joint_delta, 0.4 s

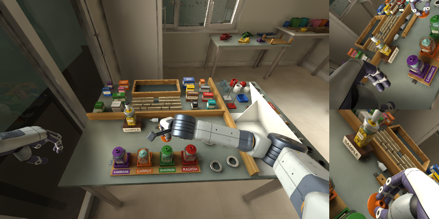R joints 52 30 -72 120 27 -85 60, 470 -24 169, 0 0 -100, 95 32 0, 9, tips 16 34 124, 24 58 125, 6 58 126, -10 43 55, -22 42 51. L joints 69 115 -72 141 97 -46 -4, 331 349 303, 0 0 -100, -87 50 0, 26, tips 15 -26 124, 23 -67 125, 6 -67 125, -10 -40 66, -21 -39 60. Torso joints 866. Base. Camera 131 -3 698, 70 -3 -72, -4 -100 0

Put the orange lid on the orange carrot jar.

R529388455463536534415491t499511496i499495498m500493497r500500500l501499501 L499500499501498502501501t501500499i500500500m500500500r500500500l500500500 T501 B500500500
